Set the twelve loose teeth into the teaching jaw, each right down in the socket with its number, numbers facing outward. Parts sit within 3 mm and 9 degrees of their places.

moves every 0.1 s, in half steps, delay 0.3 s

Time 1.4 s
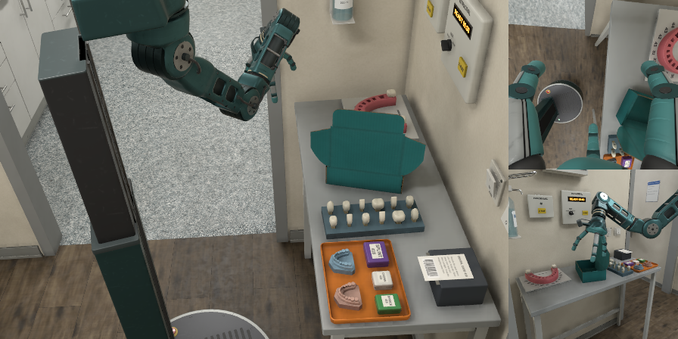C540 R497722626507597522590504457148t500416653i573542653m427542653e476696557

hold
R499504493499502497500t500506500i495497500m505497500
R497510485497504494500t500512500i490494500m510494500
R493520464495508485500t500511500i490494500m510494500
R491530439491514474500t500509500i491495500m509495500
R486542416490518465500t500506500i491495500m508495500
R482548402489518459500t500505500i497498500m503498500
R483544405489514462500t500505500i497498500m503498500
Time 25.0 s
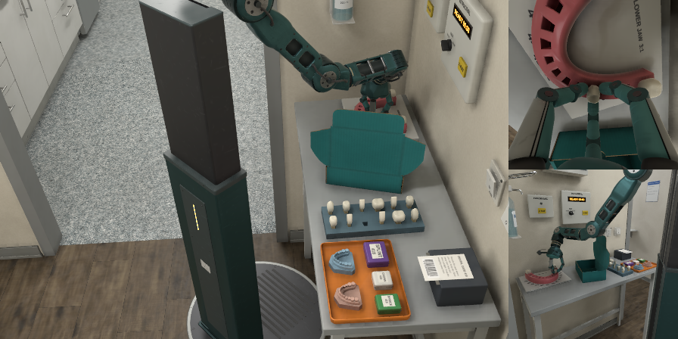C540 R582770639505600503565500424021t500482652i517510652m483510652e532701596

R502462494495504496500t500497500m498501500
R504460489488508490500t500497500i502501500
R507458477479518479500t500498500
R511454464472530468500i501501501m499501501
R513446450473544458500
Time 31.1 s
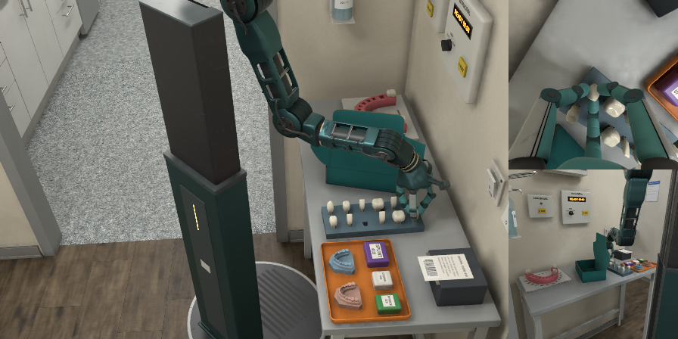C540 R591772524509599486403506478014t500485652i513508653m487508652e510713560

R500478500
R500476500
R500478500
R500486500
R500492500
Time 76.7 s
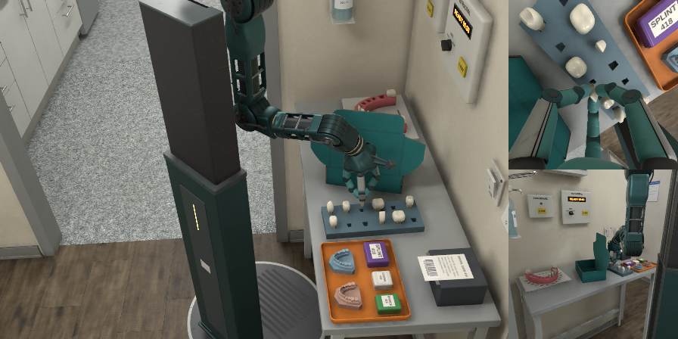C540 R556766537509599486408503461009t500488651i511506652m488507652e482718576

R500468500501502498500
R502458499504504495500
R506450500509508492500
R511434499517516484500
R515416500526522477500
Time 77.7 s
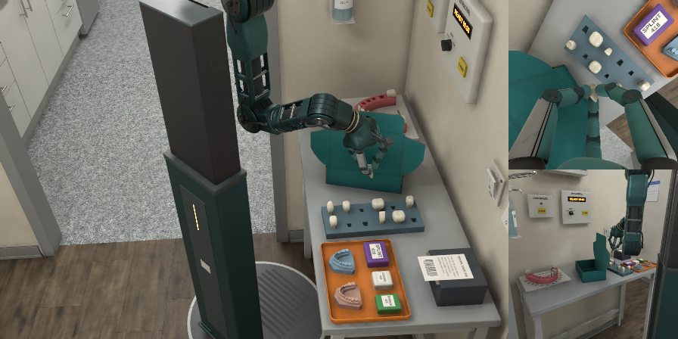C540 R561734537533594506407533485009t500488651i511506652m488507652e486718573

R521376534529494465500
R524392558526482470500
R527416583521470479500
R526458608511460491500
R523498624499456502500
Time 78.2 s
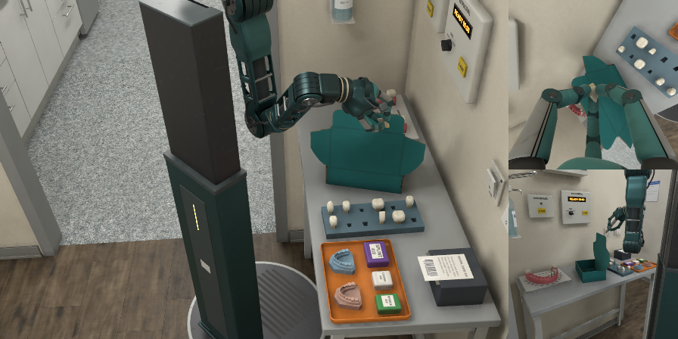C540 R567702546559575530422563498009t500488651i511506652m488507652e492717565

R517528631488456507500
R511544629477456508500
R504556623471456506500
R503562620466456502500
R500566617463456499500
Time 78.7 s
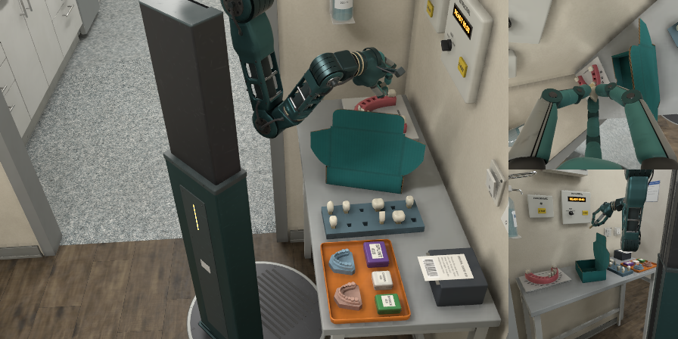C540 R572701578544577547428561467009t500488651i511506652m488507652e497717567

R498570615461454497500
R497574612462454495500
R497574612462452493500
R497576612462452493500
R498578610464452493500
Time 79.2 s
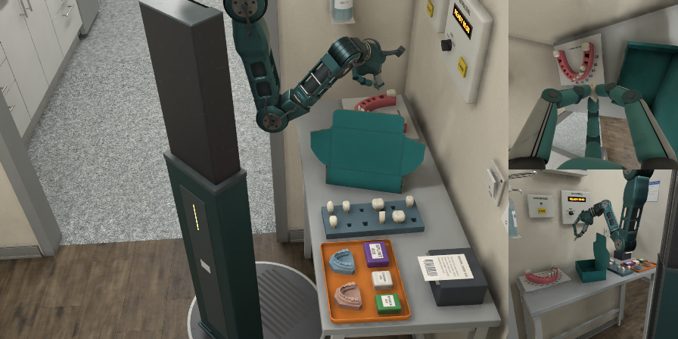C540 R572718608527590533451543424009t500488651i511506652m488507652e497717574

R498580608466454494500
R500582609468454496500
R500578604470456497500
R502572597471458498500
R501560580475466499500
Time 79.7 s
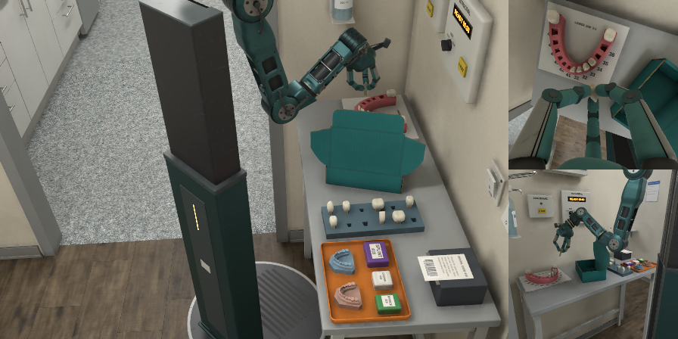C540 R571739637521597514490516402009t500488651i511506652m488507652e504715584

R500548563482474499500
R498532541488482498500
R497520522492488498500
R499508510
R499502502500498500500
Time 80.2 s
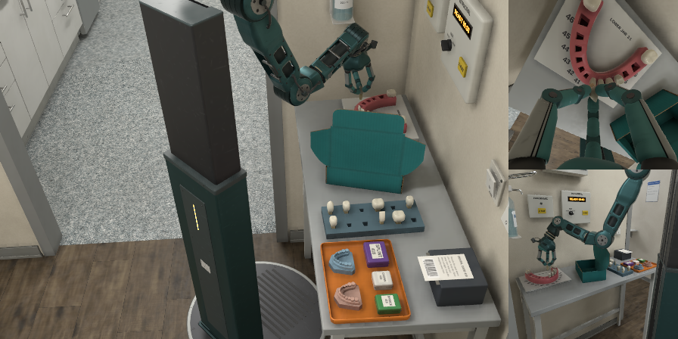C540 R571753656521598500517496402009t500488651i511506652m488507652e513710597

hold
hold
R502508501
R502514501
R502522499
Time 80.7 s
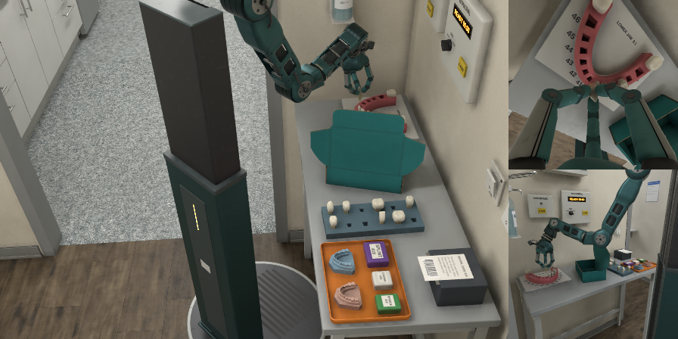C540 R570754657521598499520495402009t500488651i511506652m488507652e513710598

R501528498
R500530500
R500528500
R500522500
R500518500
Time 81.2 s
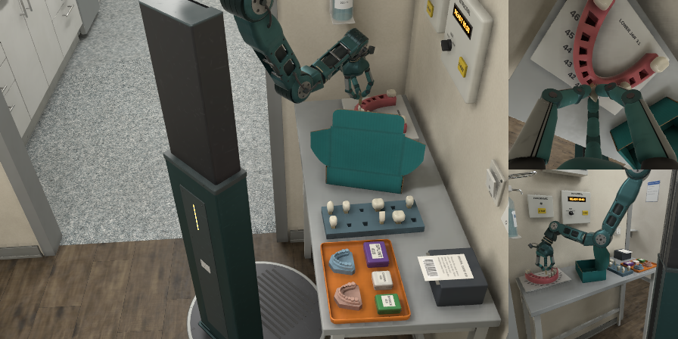C540 R571760657521598499520495402009t500488651i511506652m488507652e513710597

R500514500
R500514500
R500516500
R500520500
R500522500
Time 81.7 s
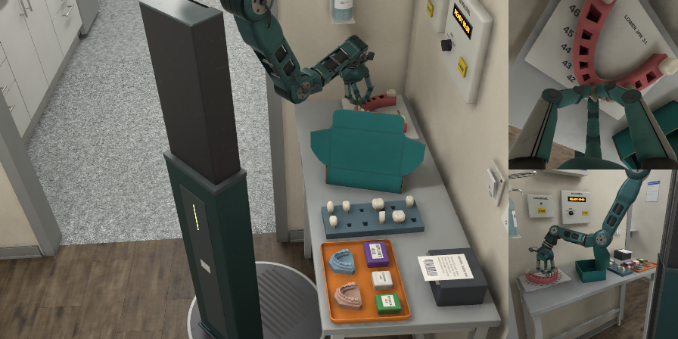C540 R571764657521598499520495402009t500488651i511506652m488507652e512710597

R501524498
R501524498
R500524500
R500520500
R500514500
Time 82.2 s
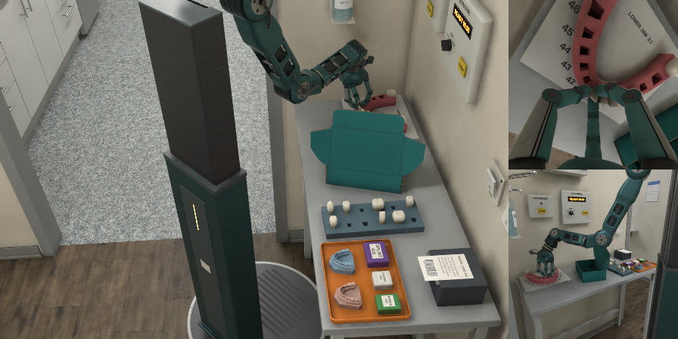C540 R571769657521598499520495402009t500488651i511506652m488507652e512710597

hold
hold
R501506498
R501502498t500509495i485492491m515491491
R502500501t500503498i495497497m505497497
Rt500499500i501500500m499500500
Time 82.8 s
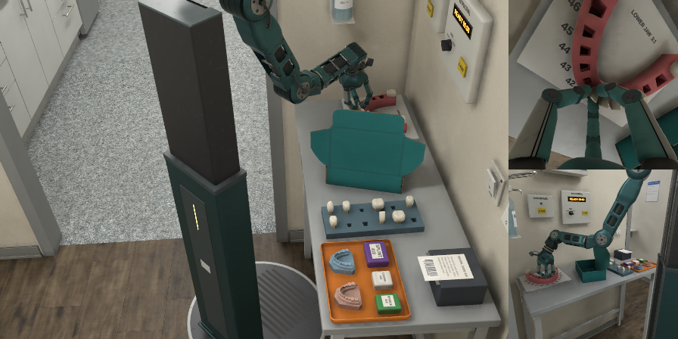C540 R571770657521598499520495402009t500488651i511506652m488507652e512710597

hold
Rt500499500i501501500m499501500
Rt500499500
R500500500
R500492500i501500500
R501482498
R500472500
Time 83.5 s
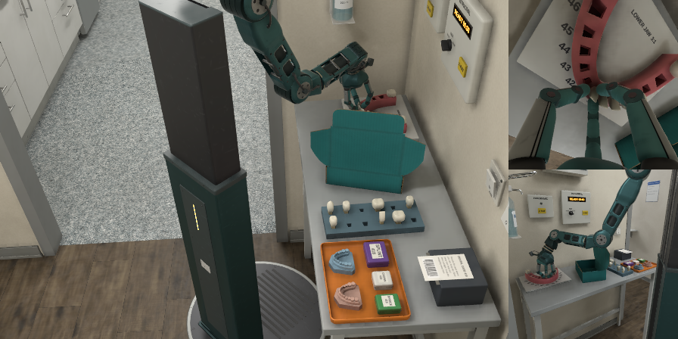C540 R571770657521598499520495402014t500485651i513507652m486508652e512710597

R501466498t500499500i501501500m499501499
R503458490502502501500t500498499
R505454478504508499500t500498500i503502500m498501500
R507448458509514499500t500498501
R509440436511522497500t500498501m499501501
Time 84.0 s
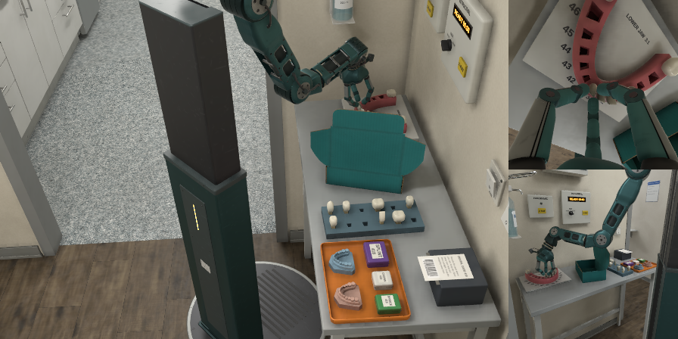C540 R571763656521598499520495402016t500484651i514508652m485508651e512711596

R511430416516530495500
R513420404519534491500
R513416395521536492500
R514416391523540494500
R516418392523542494500
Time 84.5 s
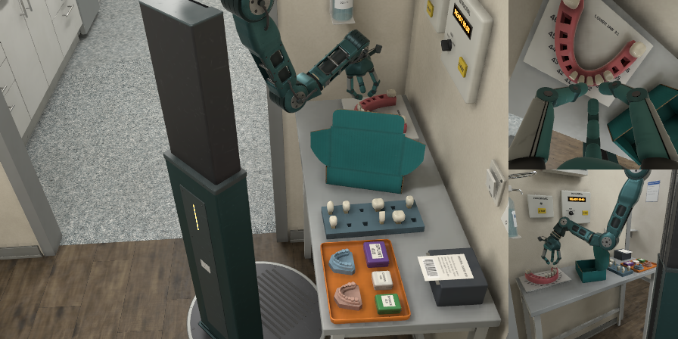C540 R573747641525597506501506400021t500481652i516509652m483510652e506715586

R516418392525542493500
R517420390525542493500
R516422386527542494500
R517426384525542493500
R515430383525540493500
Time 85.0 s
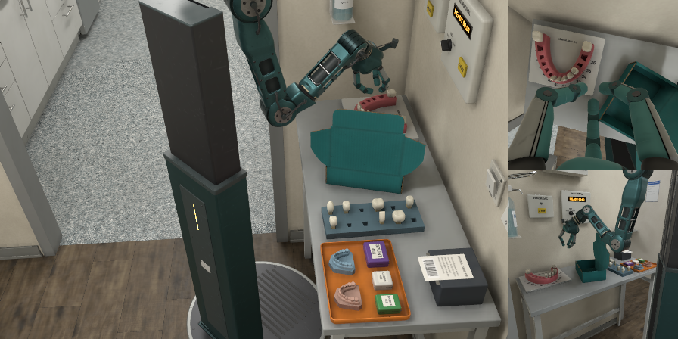C540 R577725613535592517467529410021t500481652i516510652m483510652e500717576

R513434381523540492500
R512440378519540491500
R509448373516540490500
R504460370511540493500
R497486367502540499500
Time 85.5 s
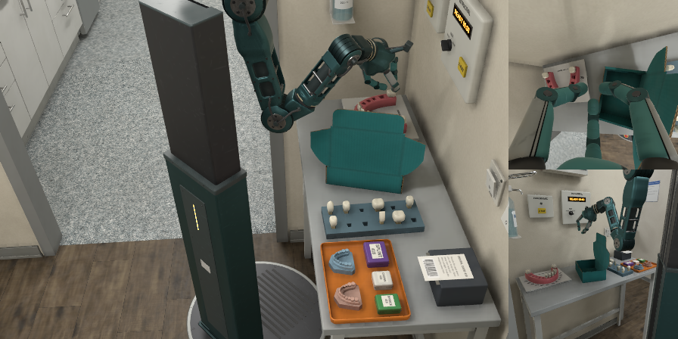C540 R581706583548585522442550436021t500481652i516510652m483510652e502716569

R489518373496540505500
R484556387493536517500
R482588407490532526500
R482612430488524532500
R481624444485518535500
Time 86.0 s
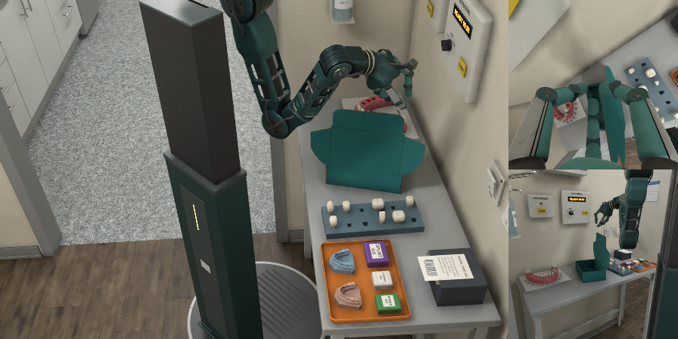C540 R580702549555583508424554463022t500481652i516510652m483510652e501716562

R482630455480510538500
R482630463478504537500
R480624469476498537500
R478614475475494534500
R481596480475492528500
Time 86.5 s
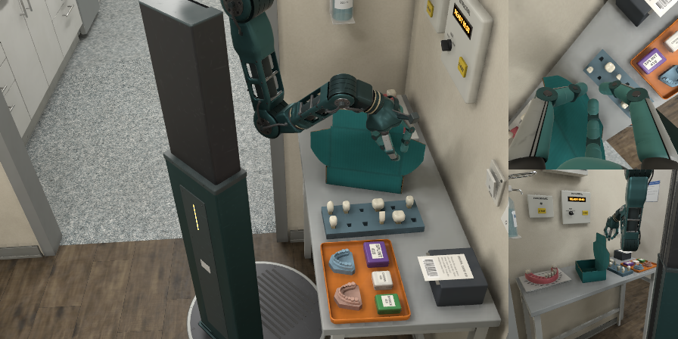C540 R575733532528595489407524472022t500481652i517510652m483510652e496717566

R486576485479490521500
R490550491485492514500
R493530496491494510500
R496514499
hold
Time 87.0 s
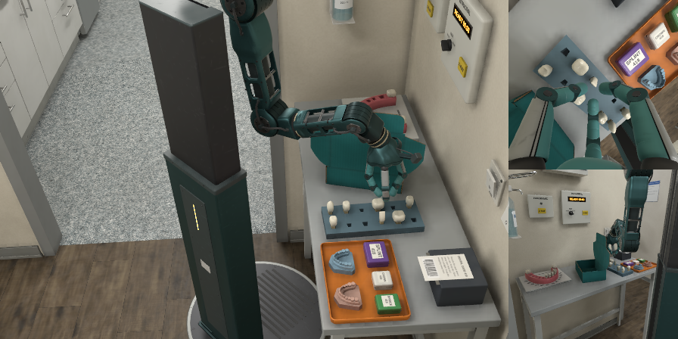C540 R569759525504595470407493464022t500481652i517510652m483510652e495717569

hold
hold
R499506496
R499514491499502502500
R500524494
R501532498
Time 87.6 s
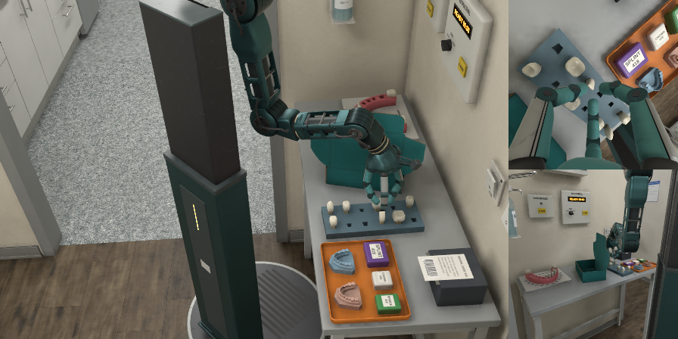C540 R569762525502595468408489463022t500481652i517510652m483510652e495717569

R499534502
R499530502
R500522500
R500514500
R500508500
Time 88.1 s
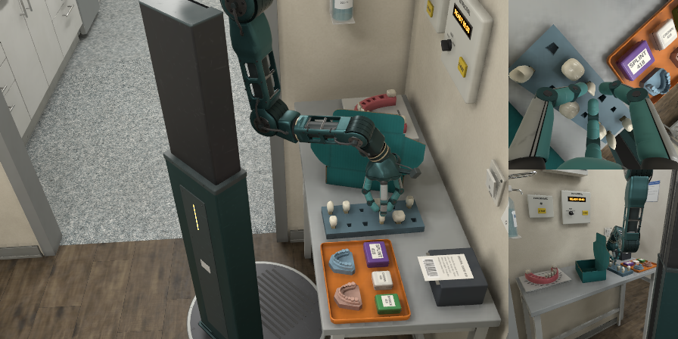C540 R568769524501595467407488464022t500481652i517510652m483510652e494717569

hold
hold
Rt500502500i498499500m502499500
Rt500504500i496498500m504498500
hold
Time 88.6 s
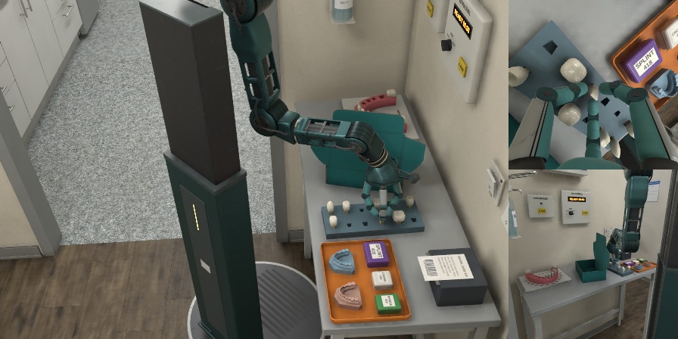C540 R568772524501595467407488464021t500481652i516510652m483510652e494717569

Rt500504500i496498500m504498500
Rt500504500i496498500m504498500
Rt500504500i498499500m504498500
Rt500504498i493496496m507496496
Rt500510494i485492491m514492491
R500500500t500515491i480488486m520489486
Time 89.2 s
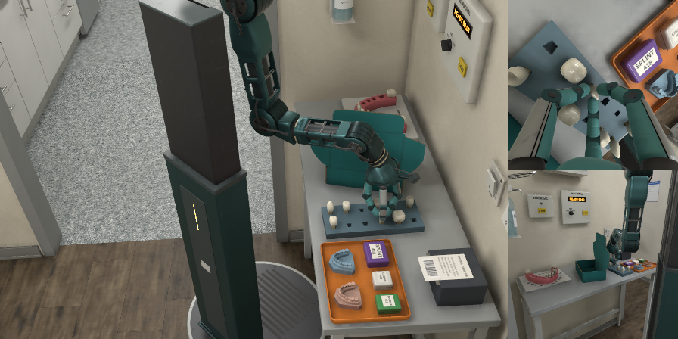C540 R568772524501595467407488464012t500486653i513507653m487507653e494717569

R500494500t500514492
R500488500t500513493m518490488
R500482500
R500478500
R500476500
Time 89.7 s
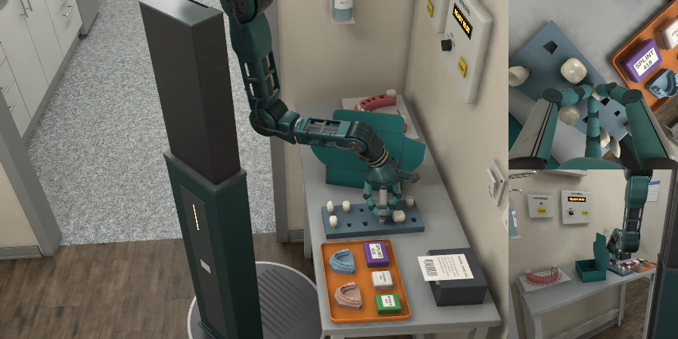C540 R568771524501595467407488464008t500488651i511507652m489506652e494718569

R500478500
R500486500
R500492500
hold
hold
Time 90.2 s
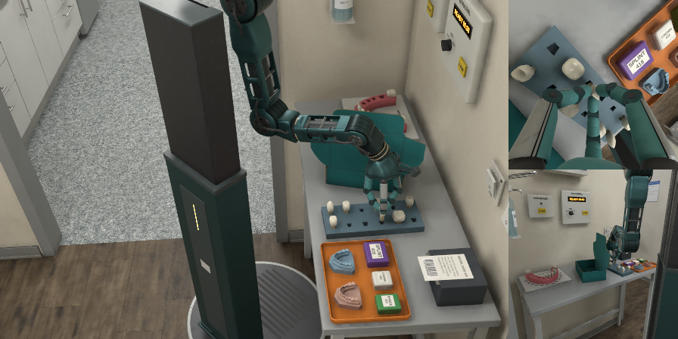C540 R568766524501595467407489464008t500488651i511507652m489506652e495717569

hold
R500492500
R500484500
R500476500
R500470500
R504458501501502496500
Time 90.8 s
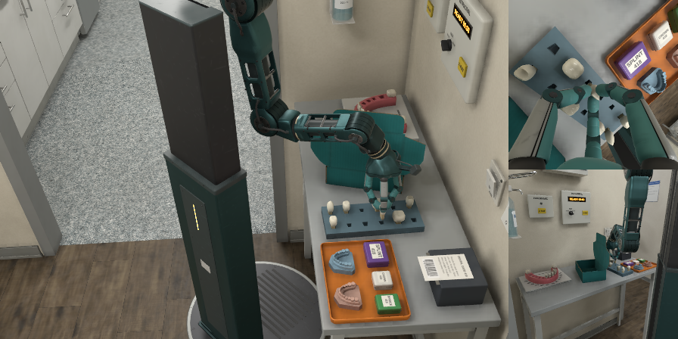C540 R569764524501594467407489464008t500488651i511507652m489506652e495717569

R510450503503502490500
R519434506505504485500
R528418511505506476500
R538400518506506468500
R542390521505506462500
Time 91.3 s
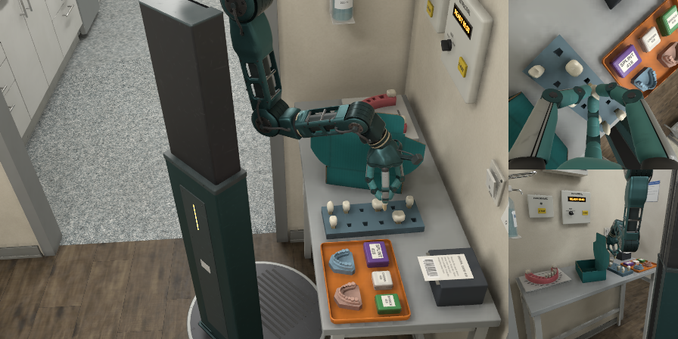C540 R570754524505595469407493465008t500488651i511507652m489506652e496717568

R544384526506504460500t500512493m518491488
R543386532506500460500m518491488
R542388540504496459500m518491488
R543394551503494461500m518491488
R544406570505490464500m518491488
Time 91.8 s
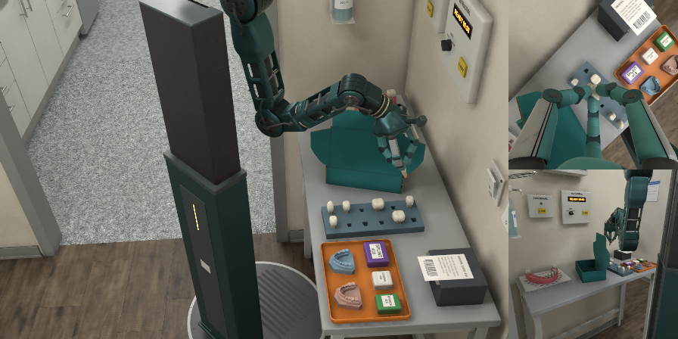C540 R581726530533590472408524470008t500488651i511507652m489506651e499717566

R540422588506486468500m518491489
R532452606507480477500m518491489
R522480620506476487500m518491489
R510508624502474499500m518491489
R501528626500474506500m518491489
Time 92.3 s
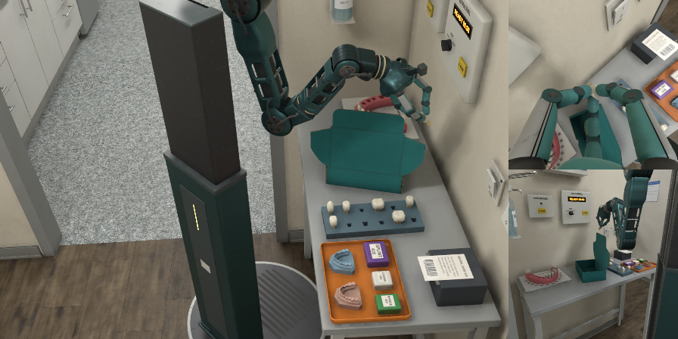C540 R593701548562576480423553464008t500488651i511507652m489506651e503716568

R494542622498474514500m518492489
R489550618495472517500m518492489
R484556614494472521500m519492489
R480560613491472522500m519492489
R478562613487472521500m519492489
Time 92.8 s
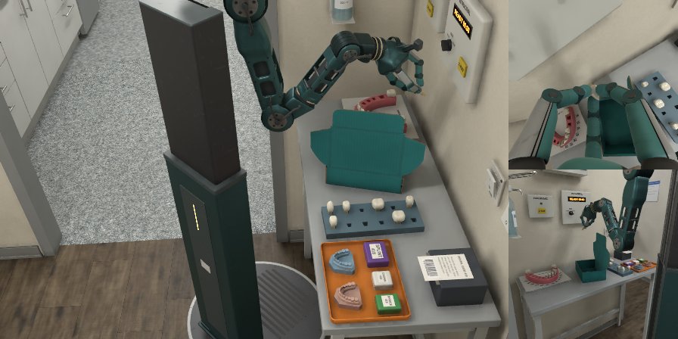C540 R594706581562578495432551448008t500488651i511507652m489506652e500717574

R478564613485472523500m519492488
R477564610483474522500m519492488
R475564609482474519500m519492488
R471564608480472519500i480489487m519492488
R469566610478472518500m519492488
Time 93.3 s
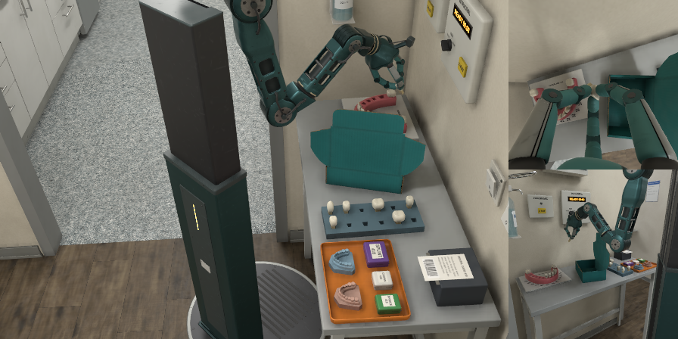C540 R588723611545589499439530427008t500488651i511507652m489506652e503716581

R469564610476474516500m519492489
R467564609477474514500m519492489
R467560603478474512500m519492488
R467554594479474508500m519492488
R472544577482478505500m519492488
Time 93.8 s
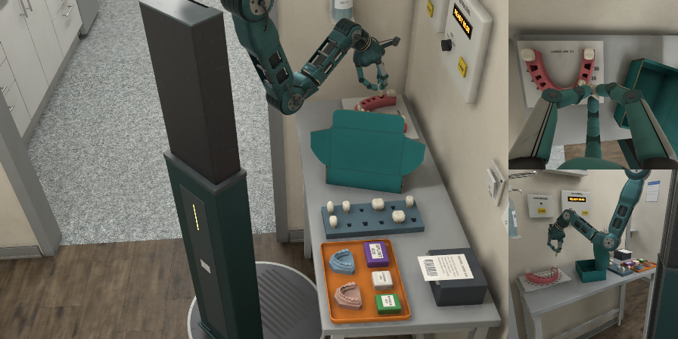C540 R580740639532594488456504410008t500488651i511507652m489506652e508713594

R475534561484482504500t501512494m519492488
R481522540491488501500m519492488
R489512524496492501500m519492488
R497506510m519492488
R499502502500498500500m519492488
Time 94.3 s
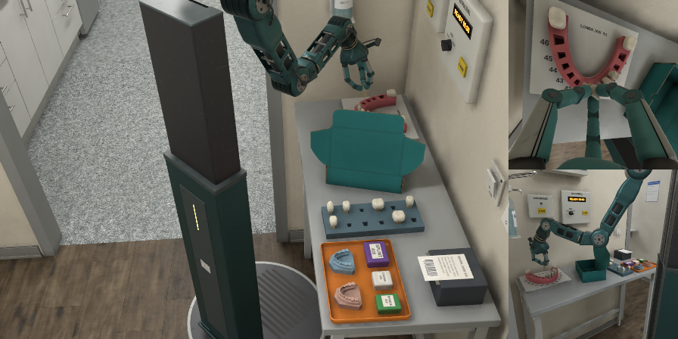C540 R572752660530593477475484405008t500488651i511507652m489506652e511708606

Rm519492488
Rm519492488
R500500500m519493488
R500506500i480489486m519493488
R500514500500502500500m519493488
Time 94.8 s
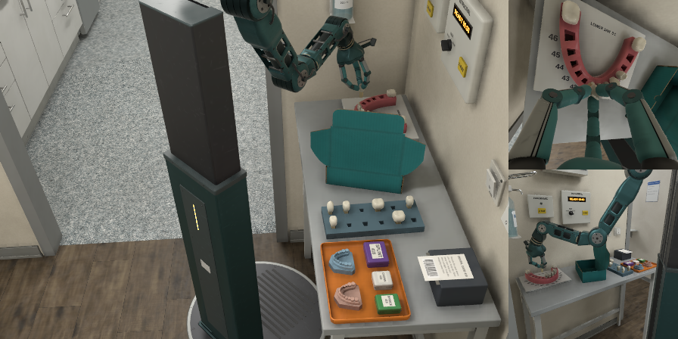C540 R572754662530592476477483404008t500488651i511507652m489506652e511707607

R502522499t501512494m519493489
R502528501499502502500t501512494m519493489
R500530500t501512494m519493489
R500526500t501512494m519493489
R501522498t501512494m519493489
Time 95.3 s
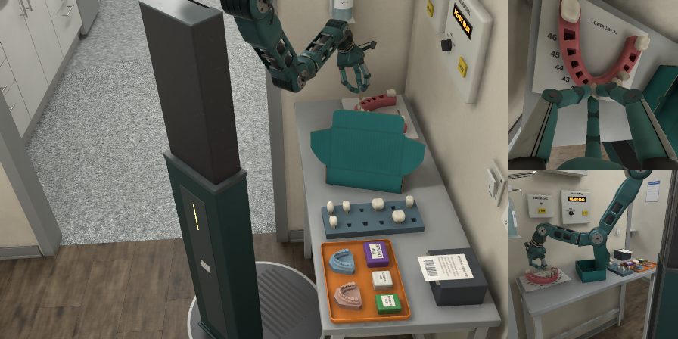C540 R572758662530592476476483404008t500488651i511506652m489506651e511707607

R500516500t501512494m519493489
R500514500m519493488
R500514500t501512493m519493488
R500516500t501512493m519493488
R498520499t501512494m519493489
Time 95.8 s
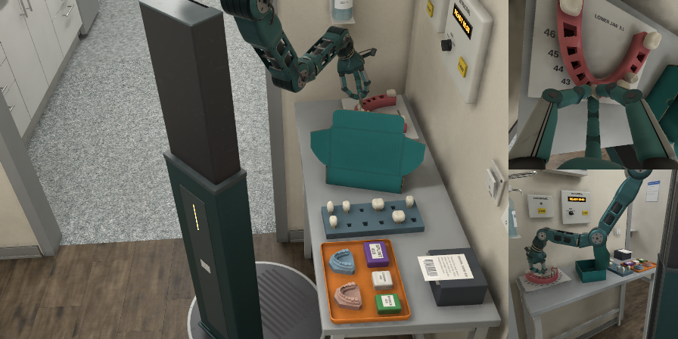C540 R572763662529593476476483405008t500488651i511506652m489506652e511707607

R498522499t501511494i480489487m519493489
R501526498t501511494m519493489
R501526498t501512494m519493489
R501524498t501512494m519493489
R499518498t501512494m519493489
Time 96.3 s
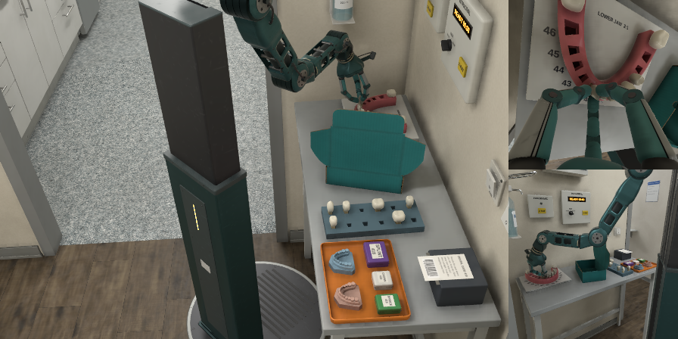C540 R572767662530592476476483404008t500488651i511507651m489506651e511707607

R499514498t501511494m519493489
Rt501511494m519493489
Rt501511494m519494489
Rt501511494m519494489
Rt501511494m519494489
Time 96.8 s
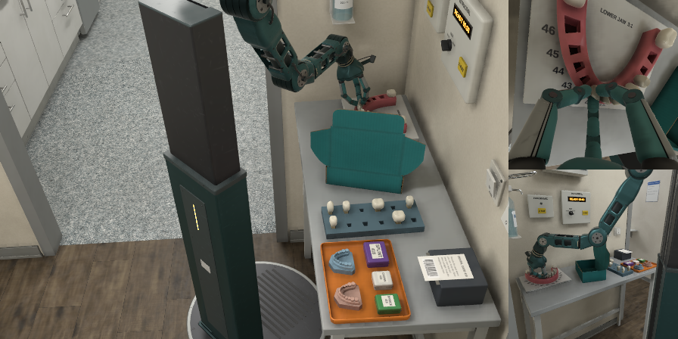C540 R572769662530592476476483404008t500488651i511507651m489506651e511707607

R501510498t501511494m519494489
R501506498t501511494m519494489
R500500500t501508496i485491491m515495492
R500500500t500503499i495497498m505498498
Rt500499500i501500500m499500500
hold
Rt500498499i501501499m499501499
hold
R500500500t500499500
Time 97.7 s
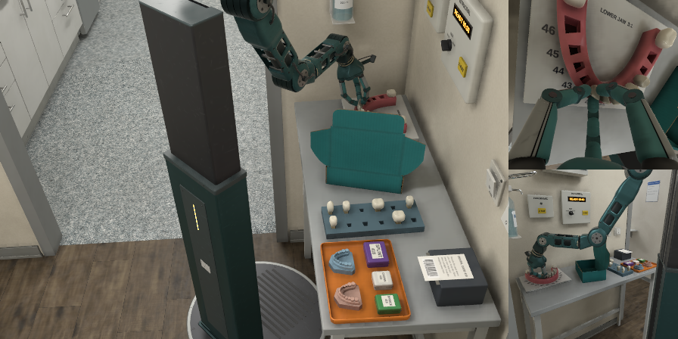C540 R572769662529593476476483405011t500487651i513507652m488507652e511707607

R500492500
R500482500
R500472500t500501500
R501464498t500497501i503502501m496502501
R505460489502504499500t500490501i509505501m491505501
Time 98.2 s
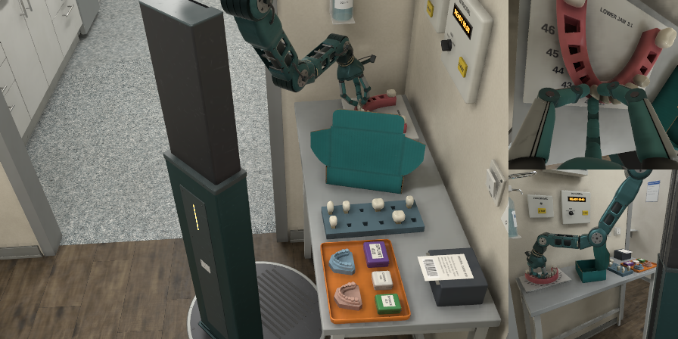C540 R572768662529593476476483405014t500485651i514508651m487507651e511707607

R511456478506508500500t500488501i510506501m489506501
R517452457515516500500t500491501
R523446438521524500500t500495500
R530438415528530498500t500498500i502501500
R534430402531534495500
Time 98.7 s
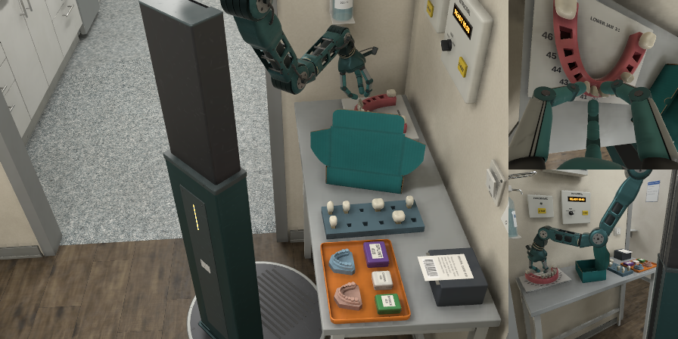C540 R573758659529593478472486405033t500475652i522513652m478512652e510709603

R533428393533536493500
R531426392535534490500
R531426392531534487500
R530428394530534484500
R529428392531534482500
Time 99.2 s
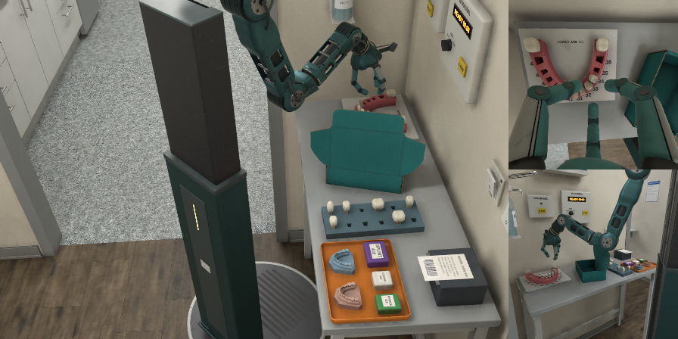C540 R581741636528596497446513417040t500472652i525514652m476514652e505715587

R527430391531532482500
R528430389529532482500
R528434389529532482500
R529438385528532483500
R529442383529532486500
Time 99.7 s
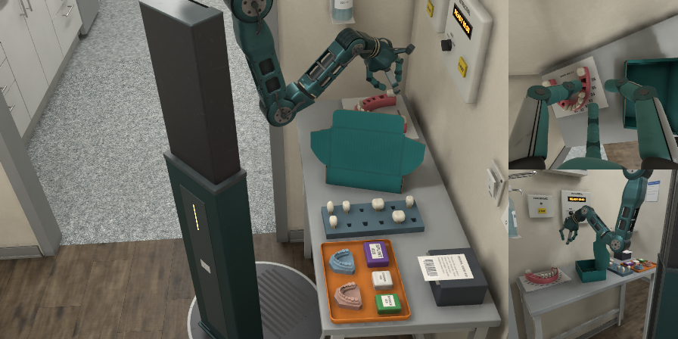C540 R589721608544589514430544444040t500472652i525514652m476514652e499717577

R530448382531530487500
R527456377530528490500
R524470373528522496500
R521486370526516504500
R510512371521510513500
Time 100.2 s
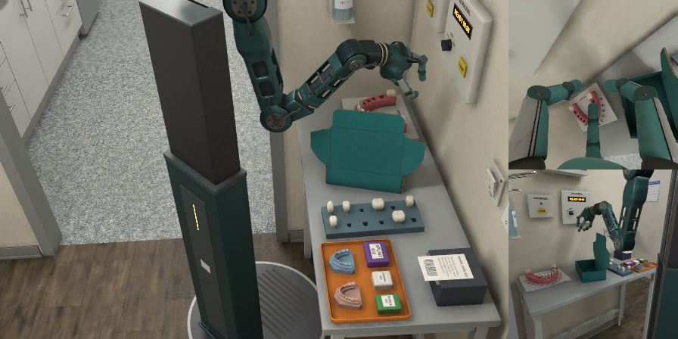C540 R597705577560576523426564480040t500472652i525514652m476514652e502716570

R498540376514502523500
R484570395503490530500
R472590414492482533500
R466604433482474530500
R464612447477468528500
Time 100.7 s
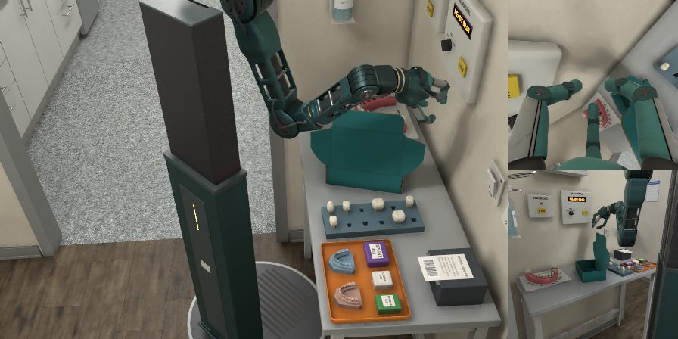C540 R599708545554577532418558499040t500472652i525514652m476514652e511712555

R462614459476464524500
R462614466475460522500
R461608469474458515500
R464600474476460511500
R468584480481464509500
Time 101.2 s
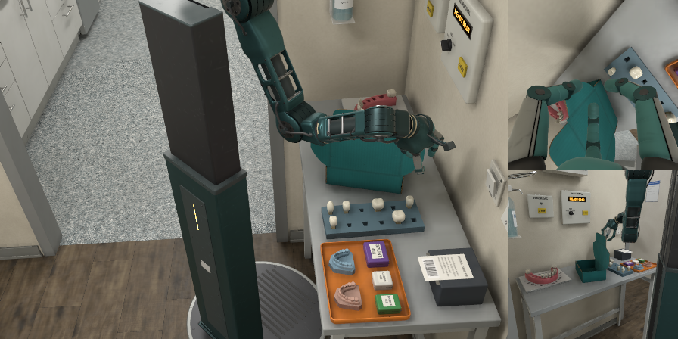C540 R589737529524593529411533468040t500472652i525514652m476514652e513710549

R476564484486472506500
R484542491489480503500
R489526495494488500500
R494512498498494499500
hold
